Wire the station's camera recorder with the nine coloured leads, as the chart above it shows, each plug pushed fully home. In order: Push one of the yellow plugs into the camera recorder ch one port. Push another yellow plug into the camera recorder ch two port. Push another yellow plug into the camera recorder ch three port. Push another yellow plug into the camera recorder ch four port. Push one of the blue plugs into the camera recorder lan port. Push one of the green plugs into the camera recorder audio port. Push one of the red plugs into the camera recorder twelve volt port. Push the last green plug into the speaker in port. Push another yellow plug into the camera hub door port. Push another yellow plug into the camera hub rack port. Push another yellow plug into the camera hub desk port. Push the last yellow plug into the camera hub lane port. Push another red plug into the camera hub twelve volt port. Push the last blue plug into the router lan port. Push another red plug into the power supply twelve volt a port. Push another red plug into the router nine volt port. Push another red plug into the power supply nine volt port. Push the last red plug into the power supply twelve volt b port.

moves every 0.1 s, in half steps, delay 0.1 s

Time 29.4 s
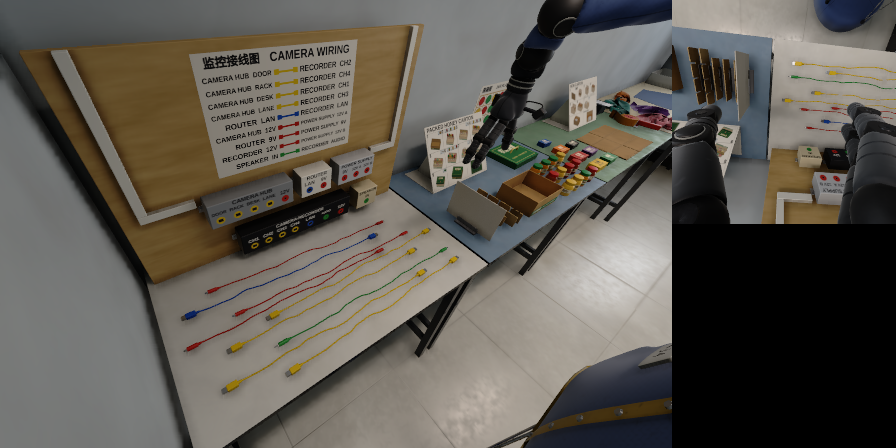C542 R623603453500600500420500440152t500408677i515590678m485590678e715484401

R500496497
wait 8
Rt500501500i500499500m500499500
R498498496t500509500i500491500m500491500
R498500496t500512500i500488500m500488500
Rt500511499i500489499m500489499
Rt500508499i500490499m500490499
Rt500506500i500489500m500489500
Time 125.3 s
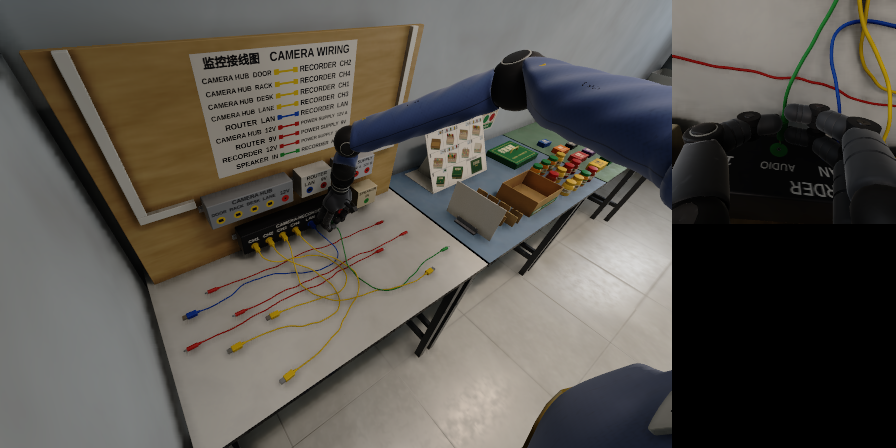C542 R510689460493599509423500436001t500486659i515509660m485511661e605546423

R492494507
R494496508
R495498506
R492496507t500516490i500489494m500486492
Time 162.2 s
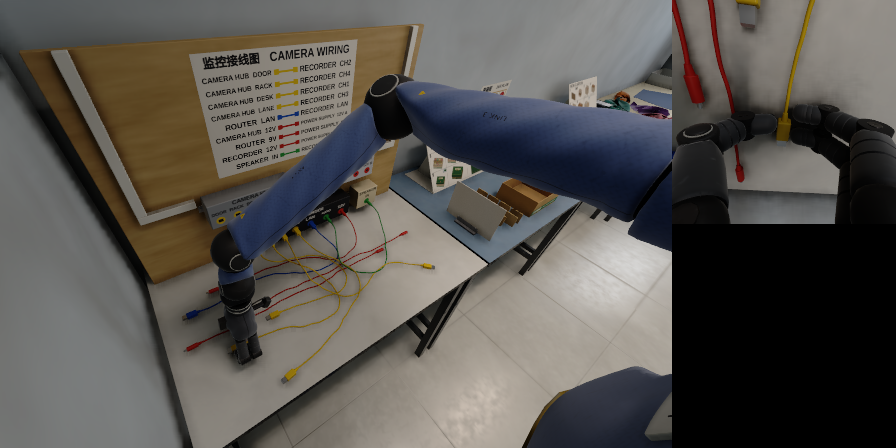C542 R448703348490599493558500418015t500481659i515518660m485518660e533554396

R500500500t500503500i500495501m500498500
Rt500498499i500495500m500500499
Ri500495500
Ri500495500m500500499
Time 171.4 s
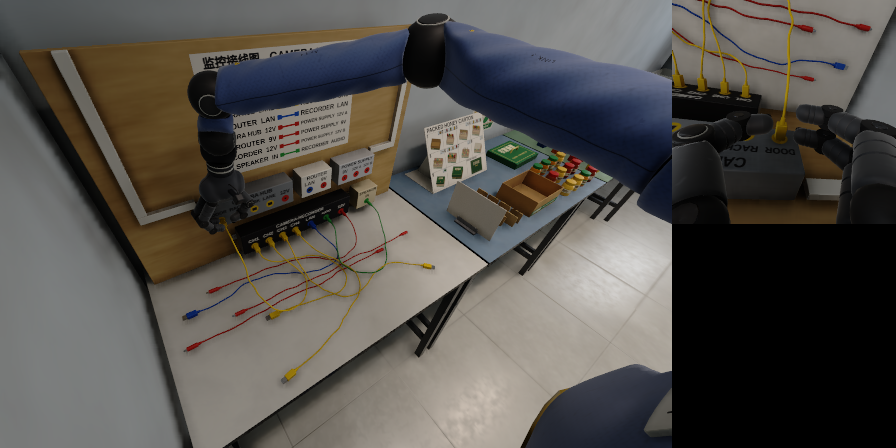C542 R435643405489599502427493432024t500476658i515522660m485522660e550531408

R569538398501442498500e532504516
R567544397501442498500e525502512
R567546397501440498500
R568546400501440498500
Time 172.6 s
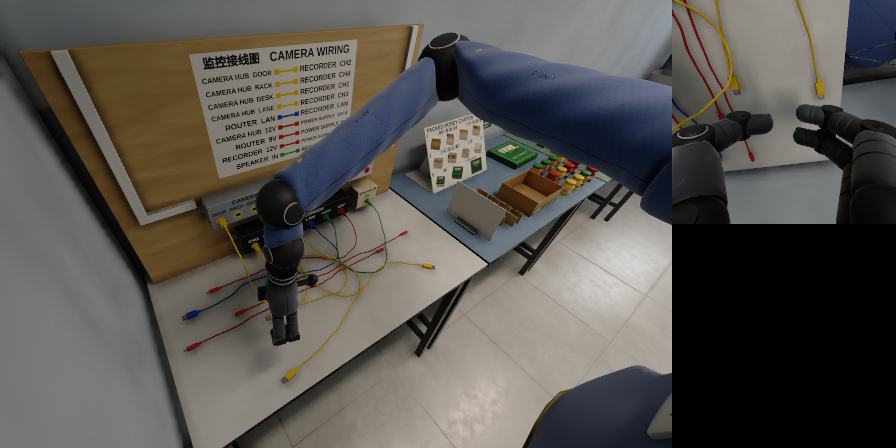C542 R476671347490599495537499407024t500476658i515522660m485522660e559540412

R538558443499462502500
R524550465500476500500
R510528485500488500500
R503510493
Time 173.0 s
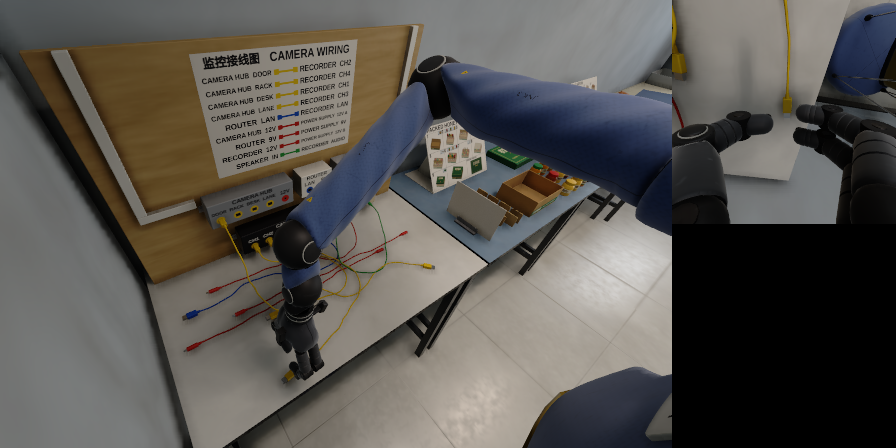C542 R486684333491599492566500424023t500476658i515522660m485522660e556549410

hold
hold
R497520496e497512496
R495544496500498500500
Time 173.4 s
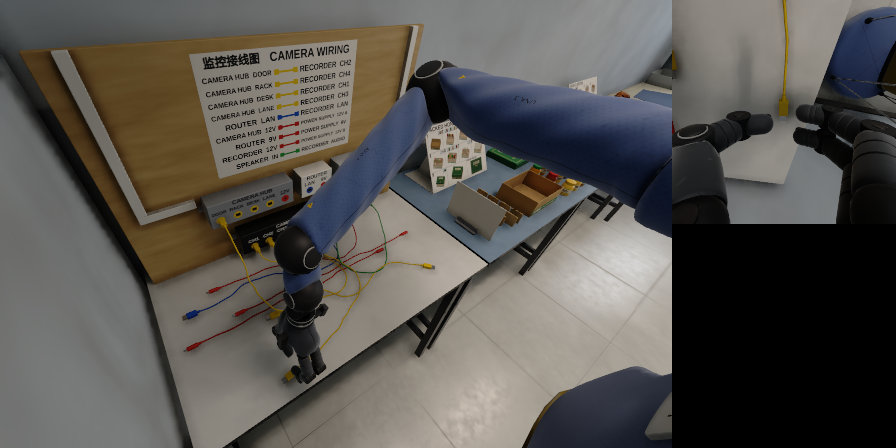C542 R486687332491599492568500427023t500476658i515522660m485522660e556550410

R496560494
R497558496
R502546496
R501530498
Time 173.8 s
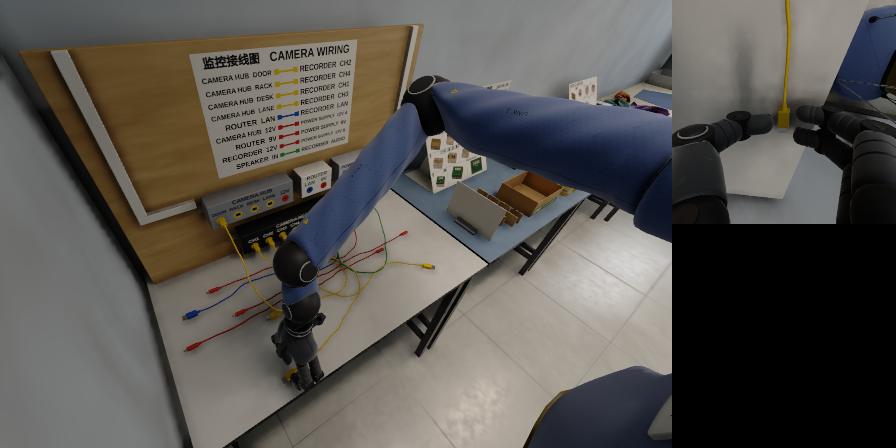C542 R486697331492599491569499427023t500476658i515522660m485522660e555558408

R502514496
hold
R499498497
hold
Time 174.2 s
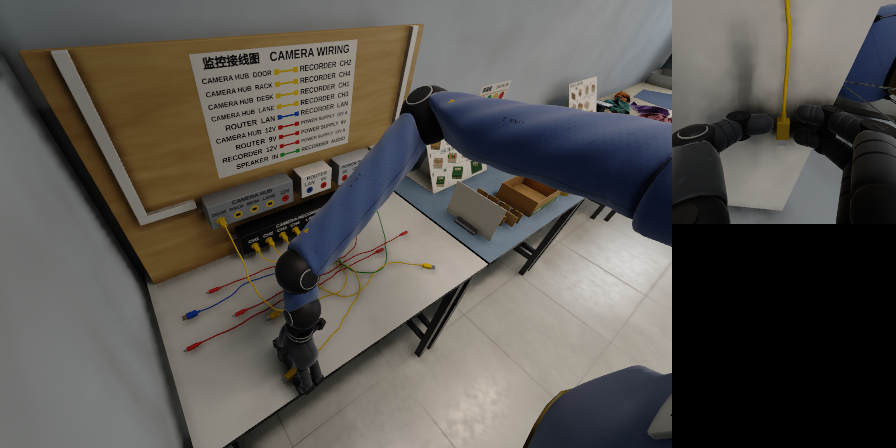C542 R486703331491599491569500427023t500476658i515522660m485522660e555561408

Rt500504500i500496500m500496500
R501500498i500495500m500495500
Rt500504500i500495500m500495500
R499500497t500503500i500495500m500495500
R498500499t500503500i500496500m500495500
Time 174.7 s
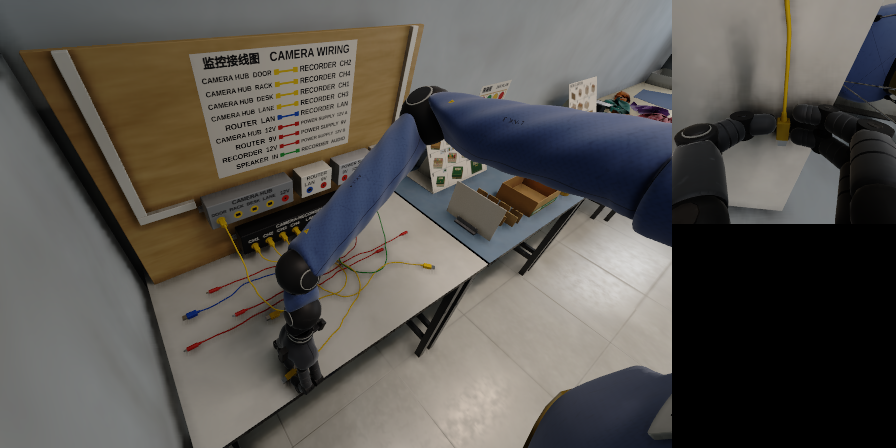C542 R486703331491599491569500427015t500480658i515518660m485518660e555562408

Rt500498500i500496501m500501500
Ri500496501m500501500
Ri500496501
Ri500496501
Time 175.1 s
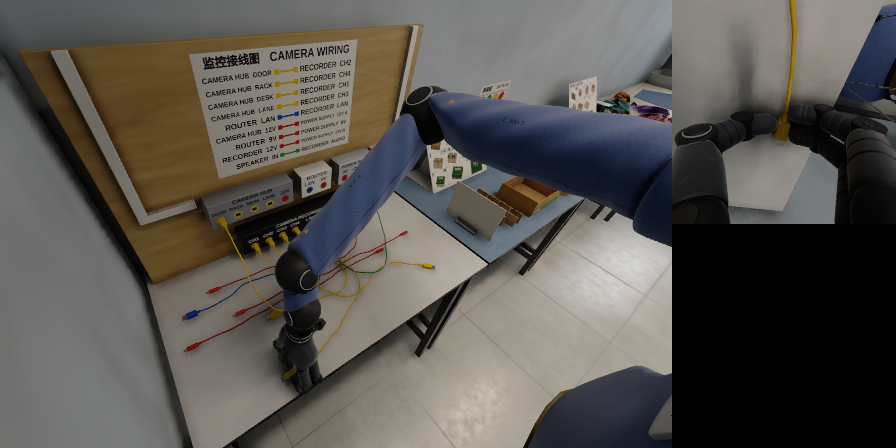C542 R486703331491599491569500427013t500480658i515513659m485517660e555562407

Ri500496501
Rt500504499i500499500m500497499
Rt500512495i500494496m500491496
Rt500519490i500488492m500486492
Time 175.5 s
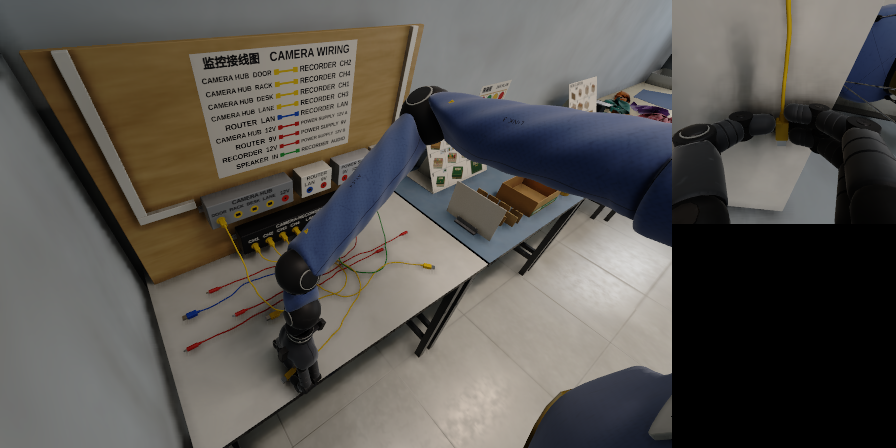C542 R486703331491599491569500427012t500479658i515509660m485517660e555562407

Rt500518490i500487492m500485492
Rt500514492i500489494m500488494
Rt500513493i500490495m500489495
R500496496
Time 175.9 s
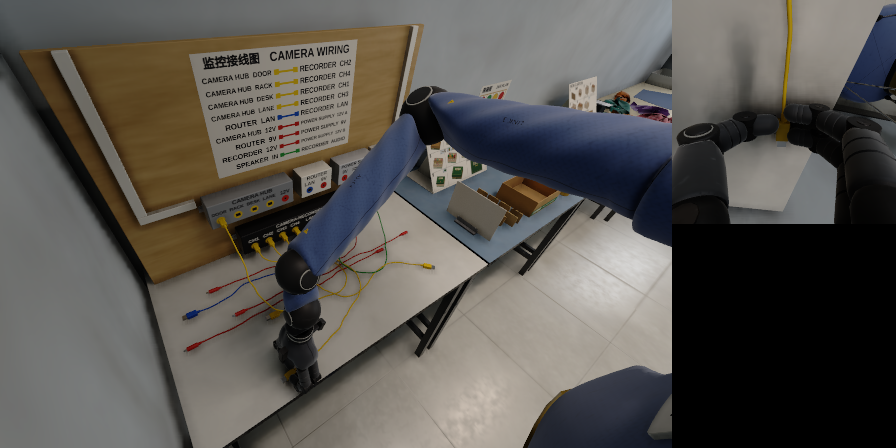C542 R486703332491599491569500427007t500483658i515509659m485515659e555562407

R500490496m500488495
R499478497e500480504
R500454500i500489494m500488494
R501436498t500514493
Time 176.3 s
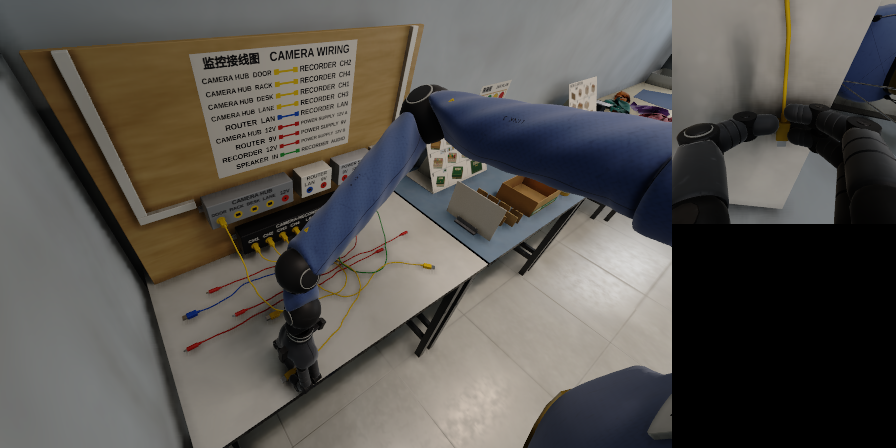C542 R486701331491599491569500427007t500483658i515509659m485515660e555560408

R502454496
R501480498t500516491i500487493m500486493
R499498497t500517489i500486492m500484492
Rt500515492i500488494m500487494
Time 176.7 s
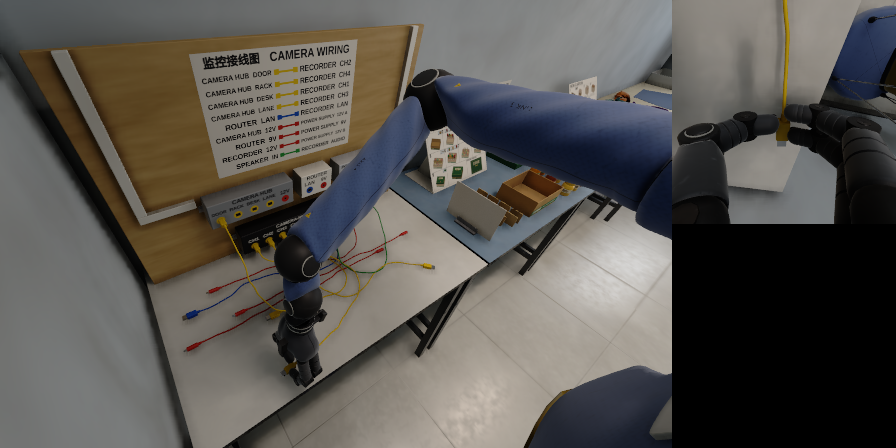C542 R486693331491599491569500427007t500483658i515509660m485515660e555554409

Rt500514492
hold
hold
hold
R497476507500508500500
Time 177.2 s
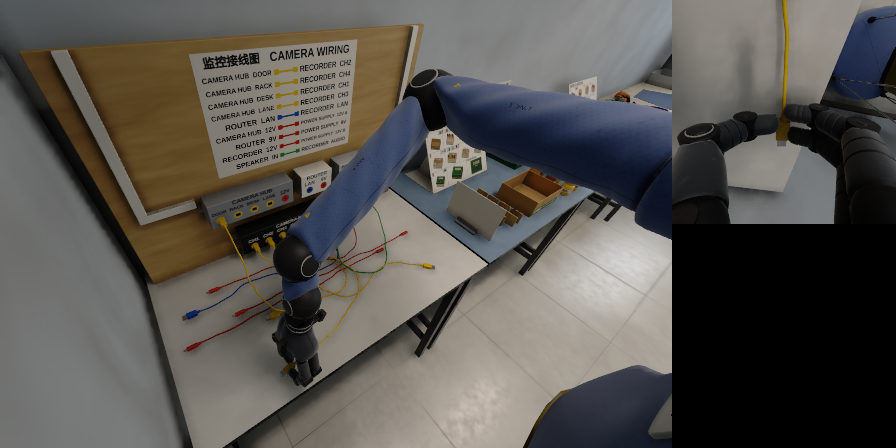C542 R486693331491599491569500427007t500483659i515509660m485515661e555554409

R491454520498520499500
R478436541499536497500t500515491i500488493m500486493e523456517
R472430560499548497500
R464426571497554496500t500517490i500486492m500485492
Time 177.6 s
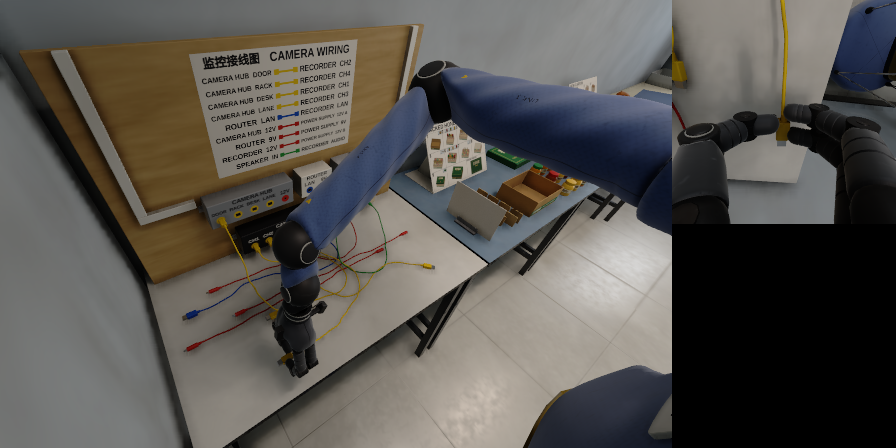C542 R484685336490599492558499418007t500483659i515509660m485515661e558549411

R463430578496556498500t500519488i500485491m500483491
R459434580496556498500i500484490m500482490e534462516
R460438583498556499500
R458440584498556499500t500520488
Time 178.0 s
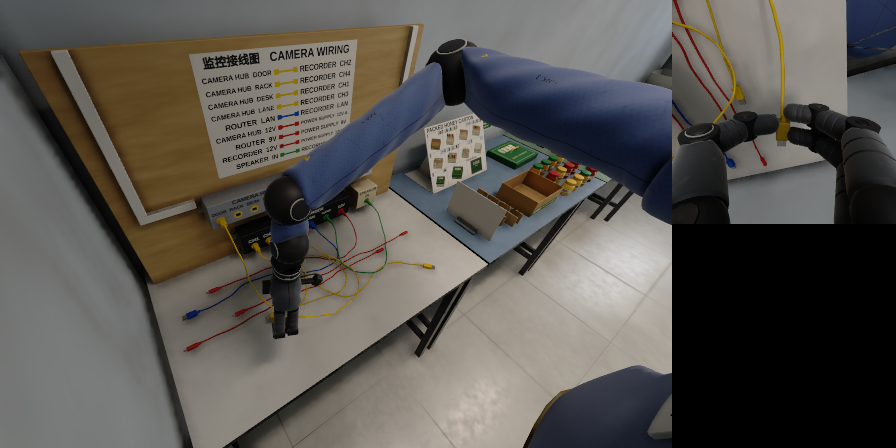C542 R476670353489599493521496402006t500483659i515509660m485515660e565540415

R457444586498556499500
R454446587498556499500
R454450587497556501500e507482503
R453452588497556501500
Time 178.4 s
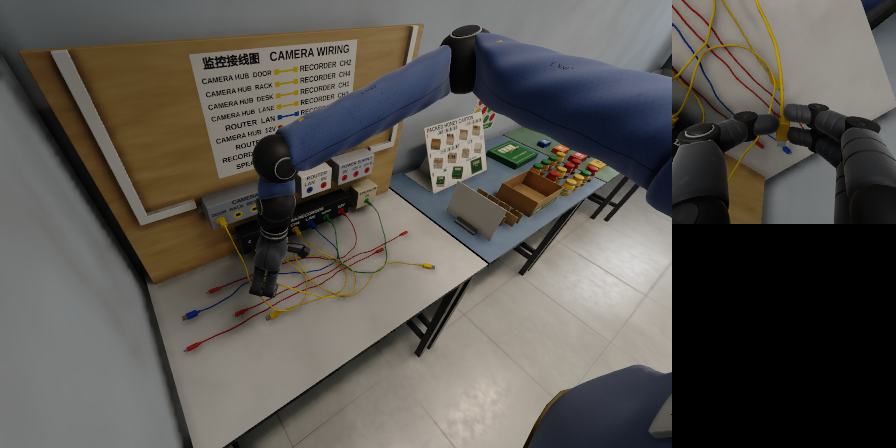C542 R468660369487599496485494401006t500483659i515508660m485515660e569536416

R452456590497556501500
R452462592499556502500
R449470593499556502500e482498496
R447480592501550503500e473498492
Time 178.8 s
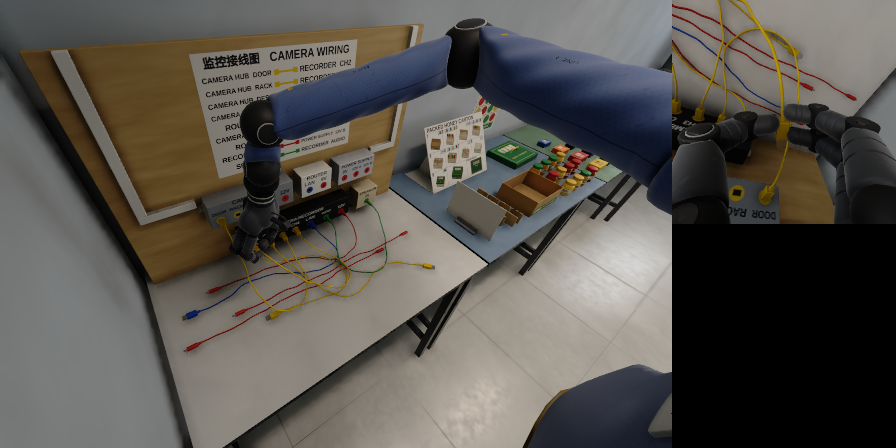C542 R457650391486599499442491419006t500483659i515508660m485515660e569533416

R447488588501542503500
R456500568501524503500
R468510549502508501500
R484508524
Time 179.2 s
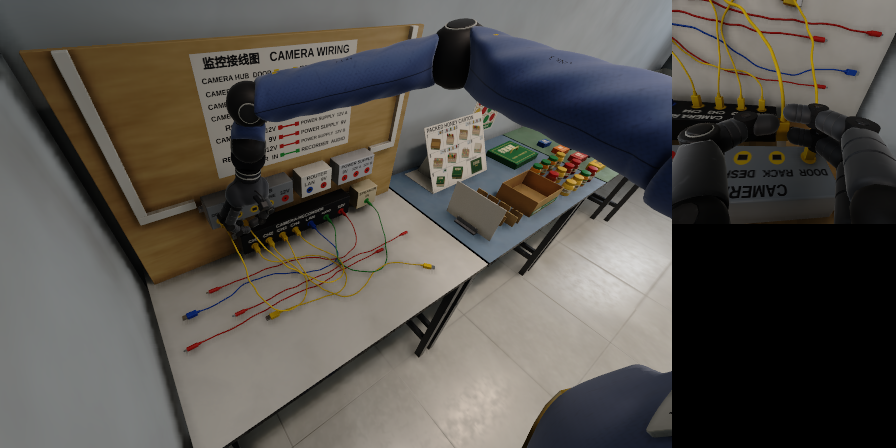C542 R446648409485599502421489440006t500483659i515508660m485515660e563534414

hold
R502496496t500519488i500485492m500483491
Rt500516491i500488494m500486493
R499498497502500501500t500515491m500487493
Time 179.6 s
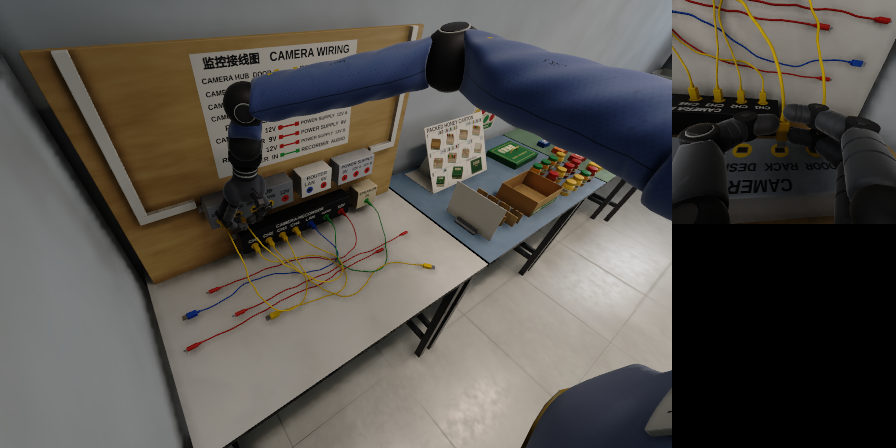C542 R444649413485599503421490440006t500483659i515508660m485515661e561535413

hold
hold
hold
hold
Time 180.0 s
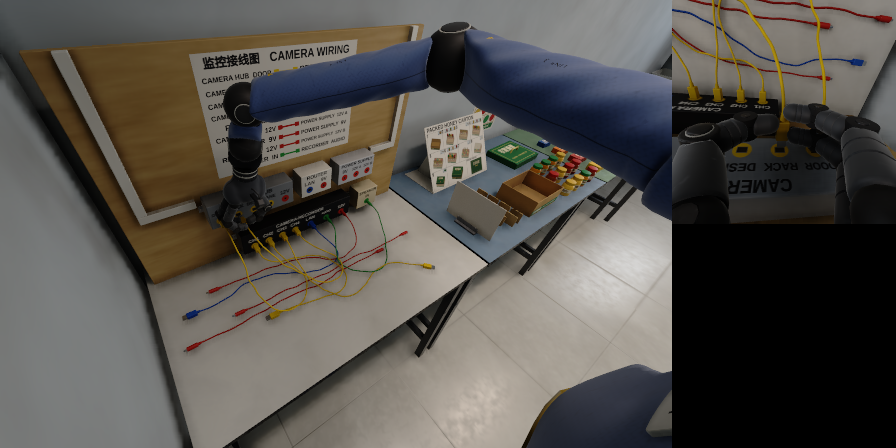C542 R444649413485599503421490440006t500483659i515508660m485515661e561535413

R498498499
R496498503498500499500
R496500503
R496500505498500499500
R496500505
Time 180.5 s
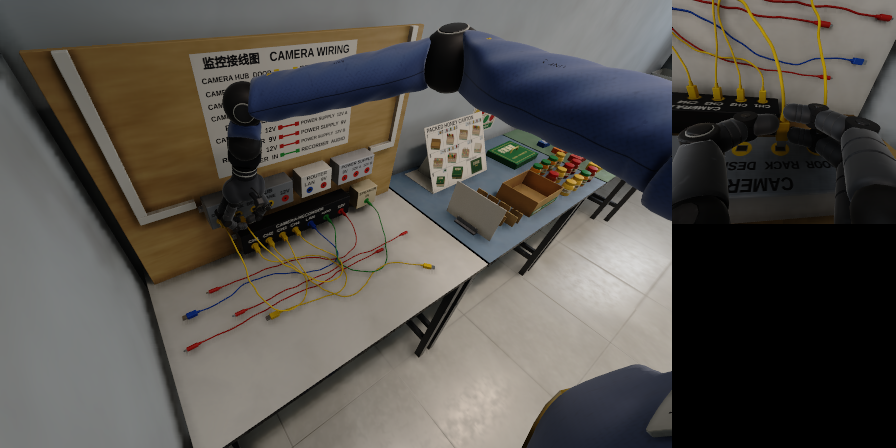C542 R444649414485599503421489440006t500483659i515508660m485515661e561535413

R495498506
R495498506
R493496505
R493496505
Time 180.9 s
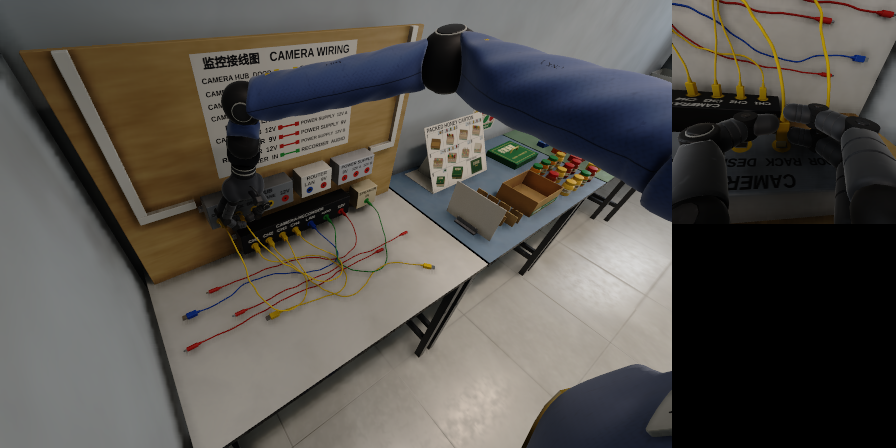C542 R443650416485599502421489440006t500483659i515508660m485515661e560535413

R491496509t500517490i500487492m500485492
R491498509t500516490i500487493
R491496509t500518489i500486492m500484492
R491496509t500520488i500485491m500483491
